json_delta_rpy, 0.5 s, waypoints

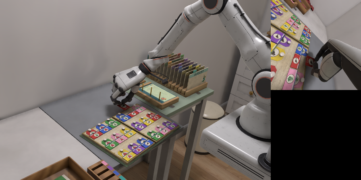R 676 113 40, 27 8 -96, 16 98 13, 0, tips 24 52 155, 26 79 157, 9 64 89, -14 61 79, -31 60 72. Base. Camera -253 1001 825, 60 -64 -48, -69 -72 9

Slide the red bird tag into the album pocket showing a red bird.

{"arm": {"position": {"x": -7.7, "y": -11.4, "z": -14.9}, "rotation": {"roll": -0.4, "pitch": 0.9, "yaw": 0.3}, "thumb": {"thumb_x": 1.0, "thumb_y": 6.5, "thumb_z": -3.0}, "index": {"index_x": 1.0, "index_y": -6.5, "index_z": -3.5}, "middle": {"middle_x": 0.0, "middle_y": -0.3, "middle_z": 0.2}, "ring": {"ring_x": -0.2, "ring_y": -0.1, "ring_z": 0.1}, "little": {"little_x": 0.7, "little_y": -0.4, "little_z": 0.4}}, "base": {"forward": -0.1, "left": 0.0, "turn_left": 0.0}}
